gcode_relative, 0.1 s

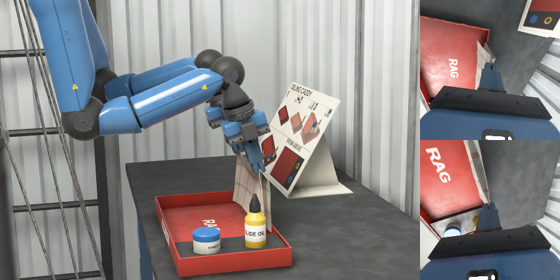R 502 -234 174, 29 0 -96, 96 -1 29, 2. L 502 -32 174, 29 1 -96, 96 -1 29, 2. Base. Camera 127 -1664 557, 18 96 -21, 98 -19 -3

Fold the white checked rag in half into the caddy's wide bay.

T1 G91 G1 X-9.8 Y-0.2 Z-13.1
T2 G91 G1 X-10.6 Y-0.4 Z-12.9 A-0.3 B-0.5 C0.1 S2.2
